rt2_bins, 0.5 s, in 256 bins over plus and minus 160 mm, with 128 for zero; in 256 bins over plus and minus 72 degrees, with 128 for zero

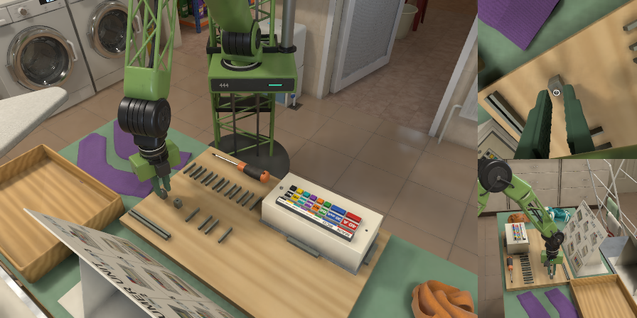R 803 -180 48, 0 0 -100, -64 77 0, 16. Base. Camera 1437 62 720, -75 -5 -66, -4 100 -3

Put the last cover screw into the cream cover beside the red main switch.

0 128 128 127 128 127 128 255 128 128 128
